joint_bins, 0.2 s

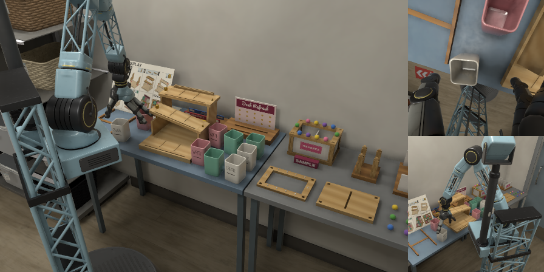R joints -47 30 4 129 5 20 92, 361 388 133, -5 4 -100, 69 -73 -6, 152, tips 0 -92 176, 30 136 145, 0 90 178, -30 124 157. Torso joints 598. Base. Camera -137 -1249 1020, 43 74 -52, 85 -52 -3

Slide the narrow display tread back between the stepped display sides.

128 128 128 128 128 128 128 254 128 129 128 128 124 134 128 128 128 128 128 128 128 128 128 128
